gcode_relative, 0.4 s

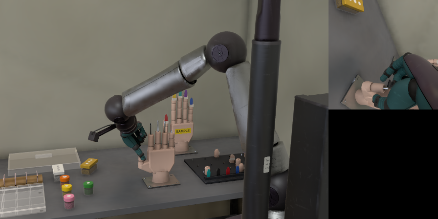R 516 174 105, -7 -50 -86, 99 -12 0, 16, tips 15 25 124, 16 69 125, 6 43 71, -10 41 63, -22 39 56. Camera -708 657 616, 88 -40 -27, -42 -91 1

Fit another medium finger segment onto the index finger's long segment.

G91 G1 X0.5 Y-0.4 Z44.8 A0.9 B-0.7 C-3.6 S16.7
M100 (middle) 0.0 -0.5 1.9
M100 (little) 0.7 -0.3 2.5
